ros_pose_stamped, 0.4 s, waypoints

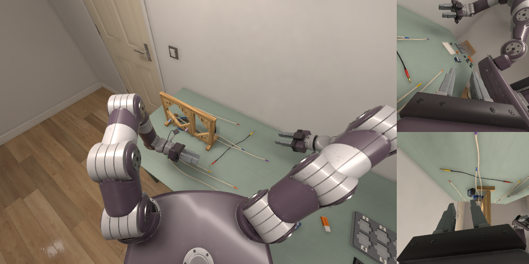R 416 -416 215, 57 54 -62, -79 56 -24, 36. L 303 8 215, -32 -93 -15, -77 16 62, 36. Base. Head 0 54. Camera 15 -2 825, 59 0 -81, 0 -100 0
right_pose: {position: {x: 0.4164, y: -0.4161, z: 0.2152}, orientation: {x: -0.458, y: 0.776, z: 0.096, w: 0.423}}
right_gripper: {position: 0.0357}
left_pose: {position: {x: 0.3031, y: 0.0080, z: 0.2148}, orientation: {x: 0.621, y: -0.437, z: 0.181, w: 0.625}}
left_gripper: {position: 0.0358}
base: {forward: 0.0000, left: 0.0000, turn_left: 0.000}
head: {pan: -0.001, tilt: 0.943}

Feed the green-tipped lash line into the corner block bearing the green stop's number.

right_pose: {position: {x: 0.4176, y: -0.4160, z: 0.2147}, orientation: {x: -0.458, y: 0.776, z: 0.096, w: 0.422}}
left_pose: {position: {x: 0.3041, y: 0.0080, z: 0.2144}, orientation: {x: 0.621, y: -0.436, z: 0.181, w: 0.626}}
base: {forward: -0.0936, left: -0.0199, turn_left: 0.081}
